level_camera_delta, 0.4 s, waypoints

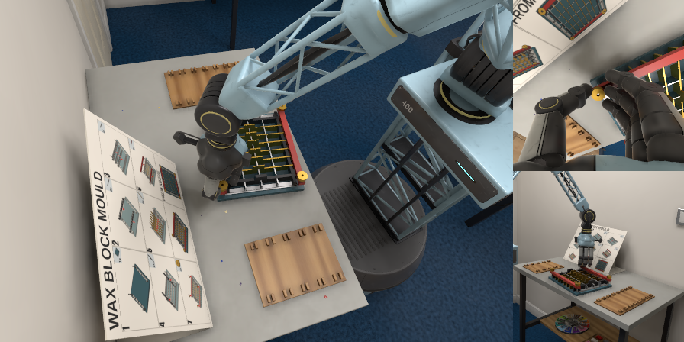R -7 739 401, 0 100 0, 33 0 94, 20, tips 0 -23 176, 30 19 178, 0 20 178, -30 19 178. Camera 1610, 10 86 51, 99 -11 0

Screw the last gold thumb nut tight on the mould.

R502502499500498500520t500490499i500510500m500511500r500510500
